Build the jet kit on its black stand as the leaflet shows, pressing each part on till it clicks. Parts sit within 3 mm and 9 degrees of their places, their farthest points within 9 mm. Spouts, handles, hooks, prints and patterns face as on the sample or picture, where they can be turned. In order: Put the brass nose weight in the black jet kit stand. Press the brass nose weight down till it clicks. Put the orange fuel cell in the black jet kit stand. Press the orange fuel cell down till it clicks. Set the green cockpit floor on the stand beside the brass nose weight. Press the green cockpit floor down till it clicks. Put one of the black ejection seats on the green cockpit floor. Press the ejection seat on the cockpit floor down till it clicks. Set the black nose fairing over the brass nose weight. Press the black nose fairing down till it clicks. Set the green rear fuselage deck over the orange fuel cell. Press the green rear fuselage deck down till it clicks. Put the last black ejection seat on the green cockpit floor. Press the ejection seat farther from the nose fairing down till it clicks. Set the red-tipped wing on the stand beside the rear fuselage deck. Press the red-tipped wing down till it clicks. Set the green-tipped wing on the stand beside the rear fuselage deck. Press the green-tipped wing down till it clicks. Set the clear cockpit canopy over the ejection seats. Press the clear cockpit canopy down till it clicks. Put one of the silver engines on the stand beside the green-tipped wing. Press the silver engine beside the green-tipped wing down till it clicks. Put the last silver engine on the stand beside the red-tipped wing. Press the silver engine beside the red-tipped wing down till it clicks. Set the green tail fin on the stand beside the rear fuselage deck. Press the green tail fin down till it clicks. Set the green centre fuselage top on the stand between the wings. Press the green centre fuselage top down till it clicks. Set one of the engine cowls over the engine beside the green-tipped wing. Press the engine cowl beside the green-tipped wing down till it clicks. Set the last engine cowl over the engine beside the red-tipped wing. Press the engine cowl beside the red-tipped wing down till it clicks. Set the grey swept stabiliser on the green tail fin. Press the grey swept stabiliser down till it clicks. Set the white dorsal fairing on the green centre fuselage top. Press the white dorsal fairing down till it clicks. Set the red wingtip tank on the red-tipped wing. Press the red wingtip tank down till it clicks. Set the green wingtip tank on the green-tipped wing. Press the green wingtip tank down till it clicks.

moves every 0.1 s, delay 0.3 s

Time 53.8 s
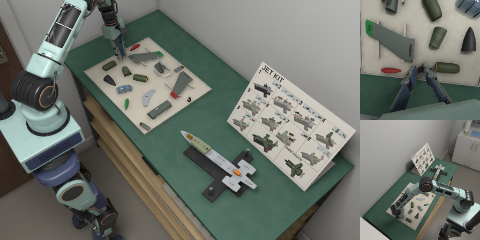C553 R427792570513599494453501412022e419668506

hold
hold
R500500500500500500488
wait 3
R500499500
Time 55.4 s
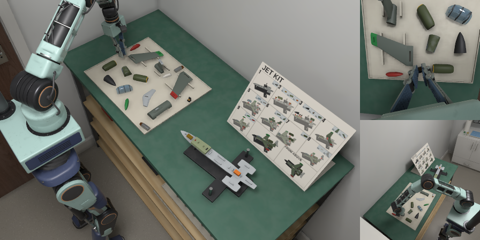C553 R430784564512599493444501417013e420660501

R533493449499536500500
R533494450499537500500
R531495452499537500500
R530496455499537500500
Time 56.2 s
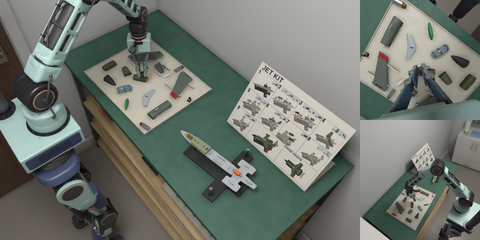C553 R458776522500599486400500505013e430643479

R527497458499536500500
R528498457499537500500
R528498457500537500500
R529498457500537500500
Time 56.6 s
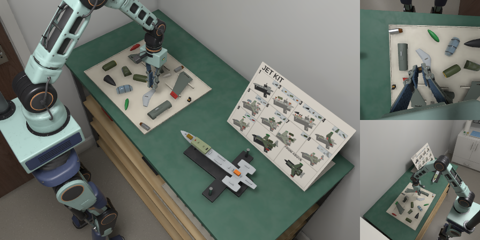C553 R471775503492599489419500558013e434641470

R529497456499537500500
R531498454499538500500
R532498452500537499500
R533497450500537499500
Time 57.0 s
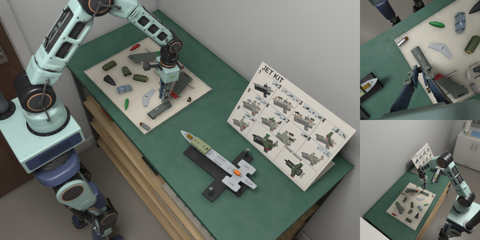C553 R483774484487599495463500593013e439640462

R534497448500536499500
R535498448500533500500
R533498451500528500500
R531498455499523499500
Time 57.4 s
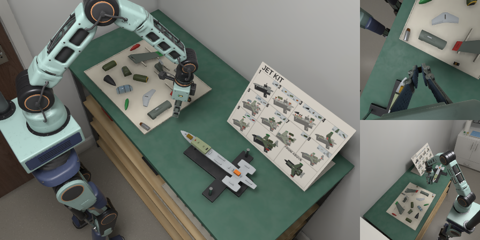C553 R497773463486599503520500598013e445642453

R524498464499517499500
R516499475500511500500
R510499486500505500500
R504500495
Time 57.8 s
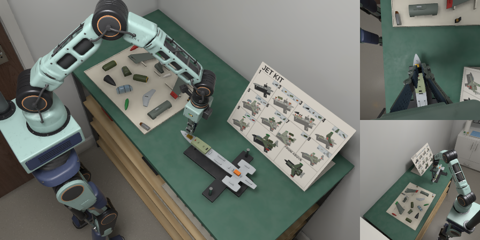C553 R511771442489599508560500580013e452647444

R501500499499500499500
hold
hold
R500500501500500500500
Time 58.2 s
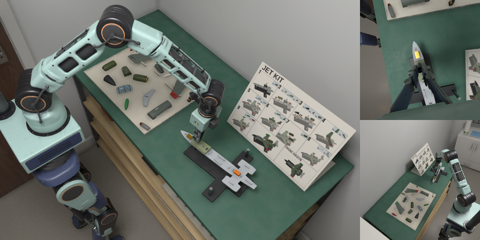C553 R516771434489599510568500573013e455650440

hold
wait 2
R499503500
R499506500
R500508500
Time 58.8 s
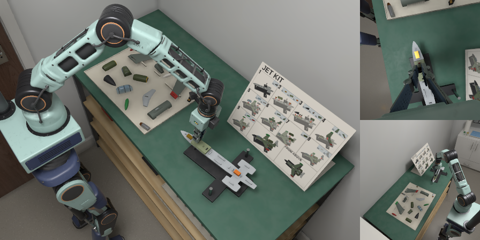C553 R516771434490599509568500573013e455649441

R500509500
R500507500
R500504500
hold
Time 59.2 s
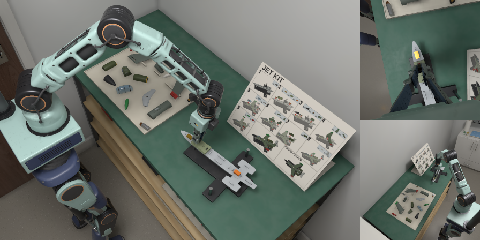C553 R516774435490599509568500573013e455650441

hold
hold
R500500500501501500506
hold
R500500500500500500500
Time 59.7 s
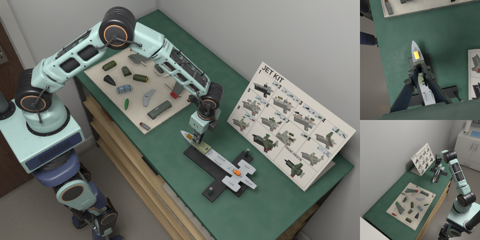C553 R516775435490599509568500573013e456652441

hold
R500499500
R500497499
R500492500
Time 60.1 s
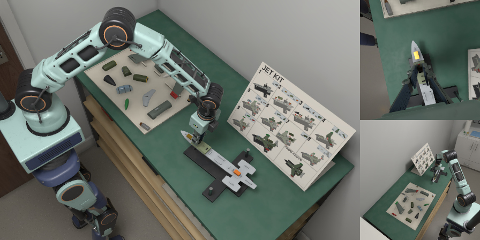C553 R516775435490599510568500573019e456652440

R500487500
R501484499498500498500
R502485498495500495500
R502492499493500493500
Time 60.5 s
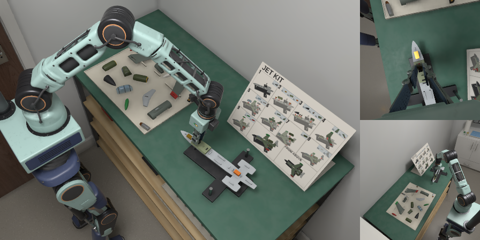C553 R516773435490599510569500573019e456651440

R502503499494500494500
R501507499496500496500
R501504499
hold
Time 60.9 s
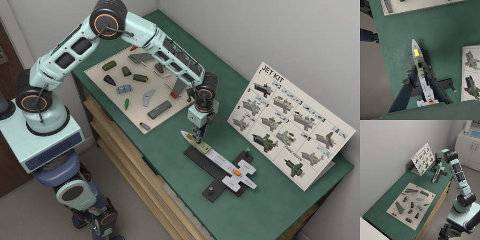C553 R517768434498600502568500573019e451646444

R500500500
hold
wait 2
R500501500500500500481
R500503500
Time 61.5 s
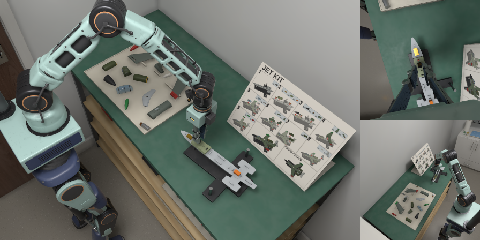C553 R517770434500600500569500573019e450645446

R500504500
R500505500
R500507501
R499510501
R498512502
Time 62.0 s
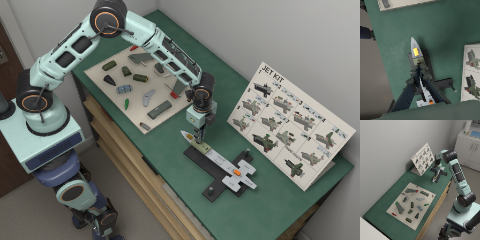C553 R517771434500600500569500573000e451646446

R497517503
R496520503
R496523503
R496524504
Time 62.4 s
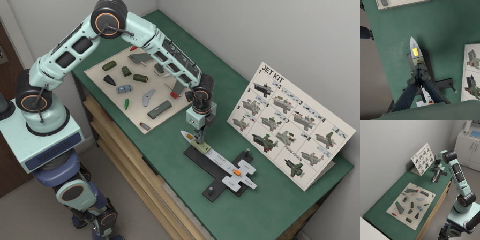C553 R517772434501600500569499573000e451646446

R496522504
R497517503
R498510502
R499506501
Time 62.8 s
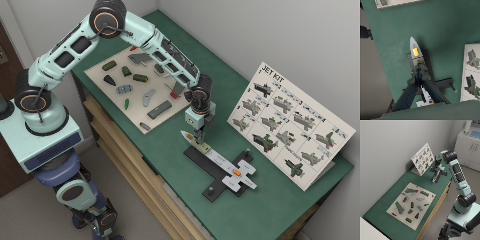C553 R517773434503600500569498573000e451646446

R500503500
R500502500
hold
hold
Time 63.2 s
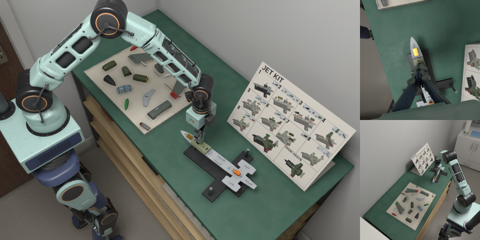C553 R517772434501600500569499573000e451646446

R500499500500500500539
R499495501
R492493507500496500500
R483492516500490500500
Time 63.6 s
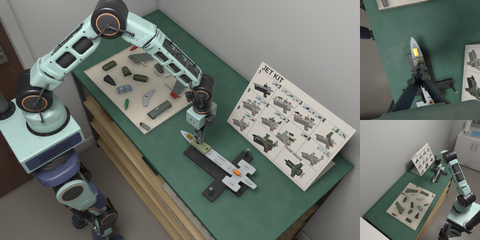C553 R517772434500600500569500573000e451646446

R471495529500482500500
R460499540500474500500
R454503545500467501500
R455505543500464501500
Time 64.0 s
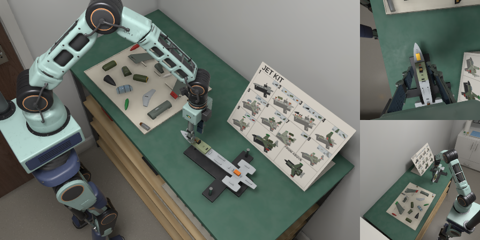C553 R512769438501600500561499579045e448643446

R458506541500462501500
R459506540500461500500
R461506537500462500500
R462506536500462501500
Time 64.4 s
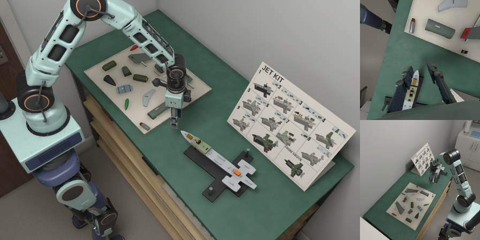C553 R492771457500600500514500599045e438635451

R464506536500462501500
R465506534500463501500
R465507534501462501500
R465506534501462501500
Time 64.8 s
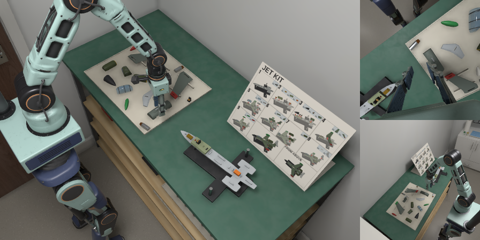C553 R476774473501600499457501590045e431631454

R464506534500462501500
R464507535500462500500
R463508535501461500500
R462507536501461501500
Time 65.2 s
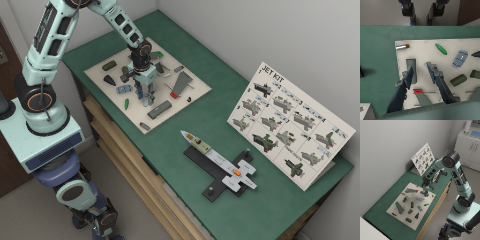C553 R460776488500600500415500552045e428631459

R461507537500463501500
R459507540500462500500
R457508542500463500500
R455508543501464501500
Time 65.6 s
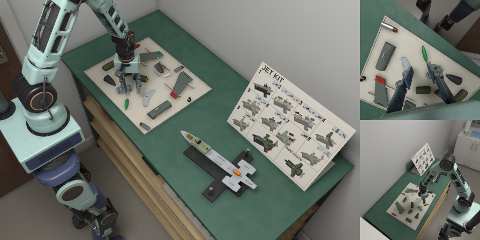C553 R444779503500600500400500496045e425632466

R457508541501469501500
R463507535500476500500
R472505527501484500500
R483503517501491500500
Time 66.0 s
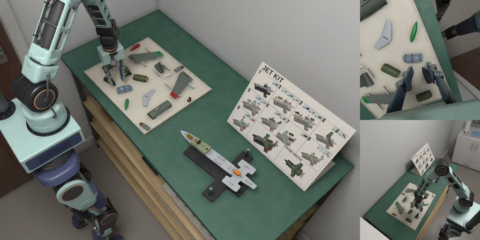C553 R425783522500600500417500444045e422637477

R492501507
hold
hold
R501500500
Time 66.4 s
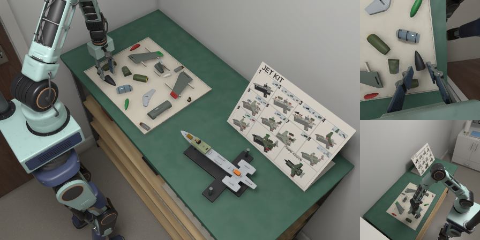C553 R415785532501600500431500427045e418641486

hold
hold
R501505500
R501511501
R501515501
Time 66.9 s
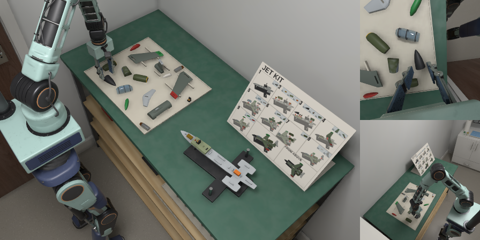C553 R415785532501600500431501428045e418641486

R500516500500501500500
R500512500
R500507500
hold
